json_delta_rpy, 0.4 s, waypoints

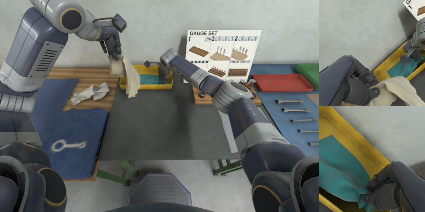R 709 -12 49, 0 0 -100, 99 14 0, 0, tips 15 36 125, 23 50 126, 3 51 127, -12 47 122, -28 49 110. L 539 163 311, 15 0 -99, -98 14 -15, 0, tips 16 -36 125, 22 -50 126, 3 -51 125, -13 -47 122, -28 -49 109. Base. Head 0 54. Camera 108 1 581, 58 0 -82, 0 -100 0

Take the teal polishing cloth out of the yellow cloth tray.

{"right": {"position": {"x": -4.9, "y": 7.7, "z": 60.7}, "rotation": {"roll": -0.1, "pitch": -2.5, "yaw": 0.0}, "thumb": {"thumb_x": 2.0, "thumb_y": 25.0, "thumb_z": -9.5}, "index": {"index_x": -3.1, "index_y": -13.4, "index_z": -6.0}, "middle": {"middle_x": 1.1, "middle_y": -9.1, "middle_z": -4.7}, "ring": {"ring_x": 0.0, "ring_y": -0.1, "ring_z": 0.0}, "little": {"little_x": 0.1, "little_y": 0.0, "little_z": 0.0}}, "left": {"position": {"x": -0.4, "y": 0.1, "z": 0.3}, "thumb": {"thumb_x": 0.7, "thumb_y": -19.7, "thumb_z": -7.5}, "index": {"index_x": -1.9, "index_y": 11.5, "index_z": -4.9}, "middle": {"middle_x": 0.6, "middle_y": 4.6, "middle_z": -2.2}, "ring": {"ring_x": 0.1, "ring_y": 0.1, "ring_z": -0.1}, "little": {"little_x": 0.1, "little_y": 0.0, "little_z": 0.0}}}
